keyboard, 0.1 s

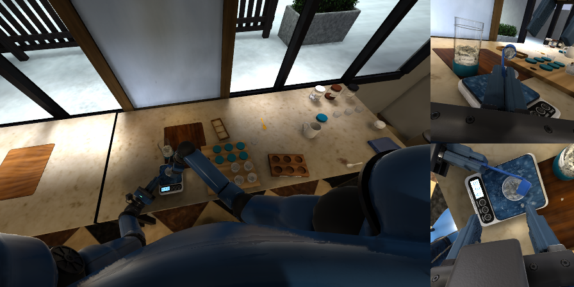R -214 763 328, -42 91 0, -1 0 100, 66. L -321 833 296, 52 -9 85, 85 -2 -52, 6. Base. Head -10 57. Camera 922, 0 84 54, 100 0 0

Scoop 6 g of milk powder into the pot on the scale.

L> x6
